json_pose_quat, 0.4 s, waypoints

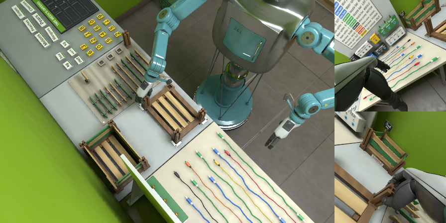R 614 -223 106, 0 2 -100, 99 -14 0, 23, tips 15 28 124, 23 66 125, 6 66 125. L 407 389 219, 0 0 -100, -100 0 0, 96, tips 15 12 123, 21 -106 124, 4 -106 125. Base. Camera 1031 268 1476, -29 -24 -92, -64 77 0
{"right": {"position": [0.614, -0.223, 0.106], "rotation": [0.006, -0.755, -0.656, -0.007], "gripper": 0.023, "thumb": [0.015, 0.028, 0.124], "index": [0.023, 0.066, 0.125], "middle": [0.006, 0.066, 0.125]}, "left": {"position": [0.407, 0.389, 0.219], "rotation": [0.000, 0.707, -0.707, 0.000], "gripper": 0.096, "thumb": [0.015, 0.012, 0.123], "index": [0.021, -0.106, 0.124], "middle": [0.004, -0.106, 0.125]}, "base": [0.000, 0.000, 0.000]}

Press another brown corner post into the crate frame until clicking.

{"right": {"position": [0.614, -0.226, 0.102], "rotation": [0.015, -0.754, -0.656, -0.016], "gripper": 0.008, "thumb": [0.019, 0.058, 0.112], "index": [0.022, 0.052, 0.121], "middle": [0.005, 0.050, 0.119]}, "left": {"position": [0.408, 0.389, 0.220]}, "base": [0.001, 0.000, 0.000]}
